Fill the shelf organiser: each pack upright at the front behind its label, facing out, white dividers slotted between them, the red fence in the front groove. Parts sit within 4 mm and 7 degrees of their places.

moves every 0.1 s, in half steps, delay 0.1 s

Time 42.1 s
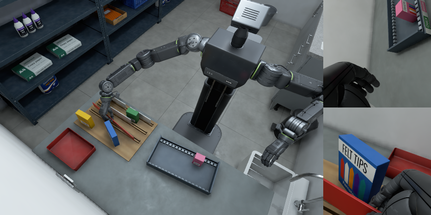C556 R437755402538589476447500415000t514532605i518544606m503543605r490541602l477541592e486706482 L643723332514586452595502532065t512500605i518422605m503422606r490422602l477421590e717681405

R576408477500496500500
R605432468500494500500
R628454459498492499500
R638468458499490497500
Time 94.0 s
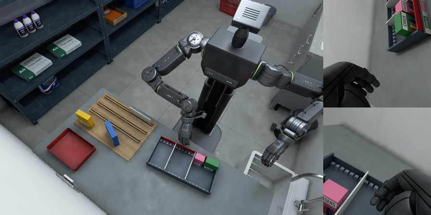C556 R546739364527595486458498409019t513524604i517555605m504555605r489555602l477557592e495707447 L643723332514586452595502532065t512500605i518422605m503422606r490422602l477421590e717682406

R384498590515506526500t501508498i500496499m500498499e435424579
R384500590515506526500t500501500i500501500m499500500e448438585
R384502590515506526500t500505499i500498499m500498499e461456590
R384504590515506526500t499495502i500502501m500500501e467460596
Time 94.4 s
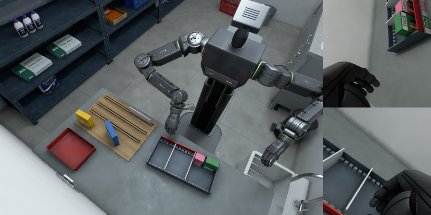C556 R527739378512599493455499411013t513528603i517553605m503554605r489555602l477556592e484695459 L643723332514586452595502532065t512500605i518422605m503422606r490422602l477421590e717682406

R384508590515506526500t499496501e475464598
R386510591514506525500i500501501e481464599
R387514589514506525500t500498500e489468598
R387516589514506525500e495468595
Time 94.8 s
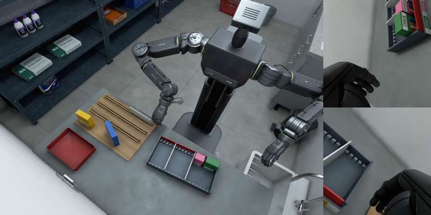C556 R508740393498600500453499412017t512525604i517554605m504554606r489555602l477556592e479689475 L643723332514586452595502532065t512500605i518422605m503422606r490422602l477421590e717682405

R388520588516506525500
R388524588516506525500
R392530583515506524500
R401538579513506523500
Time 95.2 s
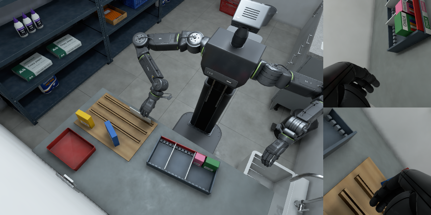C556 R489743407484598509450500414017t512524604i517554605m504554606r489555602l477556592e479684491 L643723332514586452595502532065t512500605i518422605m503422606r490422602l477421590e717682405

R418544565510504519500
R442548549509502514500
R464542529
hold
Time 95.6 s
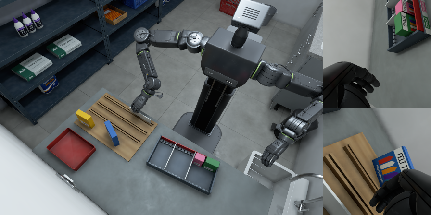C556 R476750417475596515448500415017t512524604i517554605m504554606r489555602l477556592e481683500 L643723332514586452595502532065t512500605i518422605m503422606r490422602l477421590e717682405

R494512506
hold
hold
hold
hold
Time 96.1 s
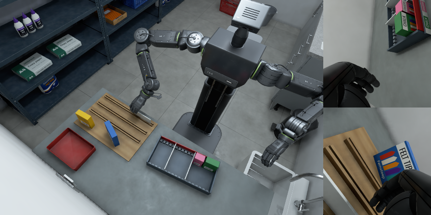C556 R475753418474595516448500415017t512524604i517554605m504554606r489555602l477556592e481683500 L643723332514586452595502532065t512500605i518422605m503422606r490422602l477421590e717682405

hold
R502498501
R503498499
hold
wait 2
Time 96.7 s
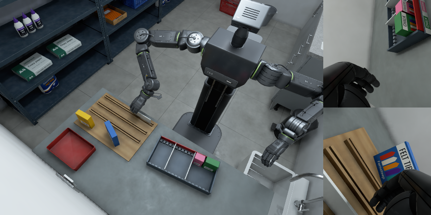C556 R475753418474595516448500415017t512524604i517554605m504554606r489555602l477556592e481683500 L643723332514586452595502532065t512500605i518422605m503422606r490422602l477421590e717682405

R503512504502502501500
R507526504
R507542504
R505546503
R501542503499500502500
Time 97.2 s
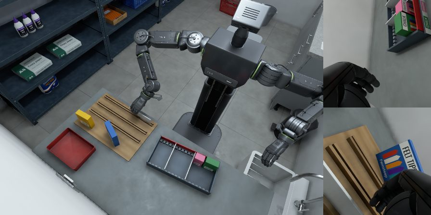C556 R475756418474595517447500415017t512524604i517554605m504554606r489555602l477556592e481685499 L643723332514586452595502532065t512500605i518422605m503422606r490422602l477421590e717682405

R501532503
R501520503
hold
hold
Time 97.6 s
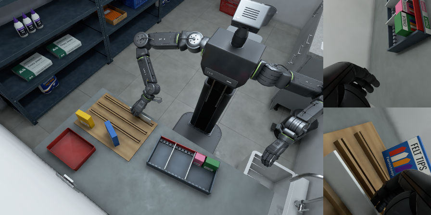C556 R476762418473595516447500415017t512524604i517554605m504554606r489555602l477556592e481688497 L643723332514586452595502532065t512500605i518422605m503422606r490422602l477421590e717682405

Rt500503500i500497500m500497500r500497500l500496500
Rt500505500i500495500m500494500r500495500l500494500
Ri500494500r500495500l500494500
Rt500504500i500494500m500494500r500495500l500494500
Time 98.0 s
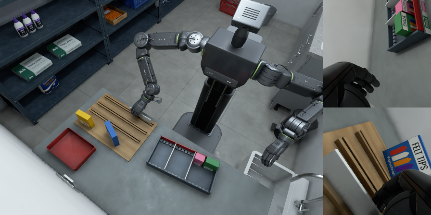C556 R475763418473595516447500415013t512526604i517552606m504552606r489552602l477553592e481688497 L643723332514586452595502532065t512500605i518422605m503422606r490422602l477421590e717682405

Rt500504500i500494500m500494500r500495500l500494500
Rt500504500i500494500m500494500r500495500l500494499
Rt500504500i500495499r500495500
Rt500502499i500498499m500499499r500493500l500495500
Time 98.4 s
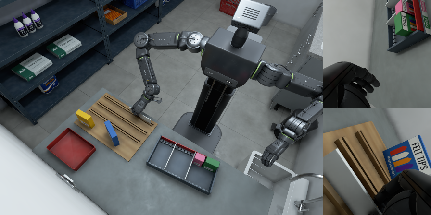C556 R475763418473595516447500415002t513530605i517546606m504545606r489546602l477546592e481688497 L643723332514586452595502532065t512500605i518422605m503422606r490422602l477421590e717682405

Rt501508497i500497498m500499498
Rt501512495i500495498m500498498
Rt501513495m500497498r501497499
R502496501r501496498
